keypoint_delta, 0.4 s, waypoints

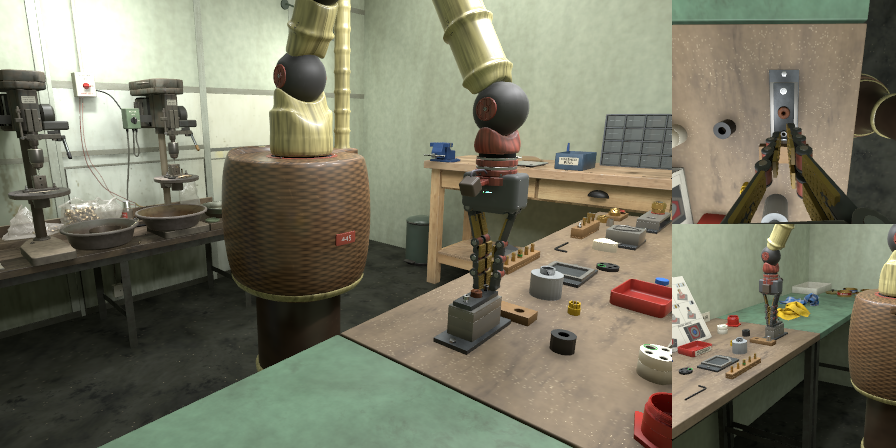R 257 267 714, 0 100 -1, -73 1 68, 9. Base. Camera 1174, 0 23 97, 100 1 0

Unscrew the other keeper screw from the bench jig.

R497500501521499513476499490 B500500500
